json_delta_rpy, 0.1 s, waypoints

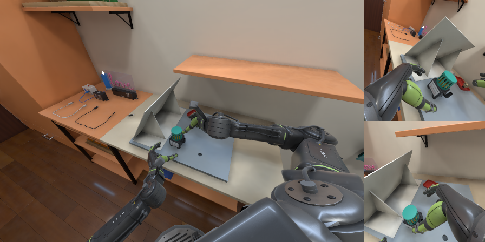R 470 -242 199, 50 43 -75, 67 -75 2, 90, tips 15 -6 124, 24 99 126, 7 100 125, -10 40 66, -21 39 59. L 441 -114 103, 46 -78 -42, -86 -51 0, 90, tips 15 6 124, 24 -99 125, 6 -99 125, -10 -40 66, -21 -39 59. Base. Head -25 42. Camera 97 -37 608, 67 -31 -67, -42 -91 0

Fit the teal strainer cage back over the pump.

{"done": true}
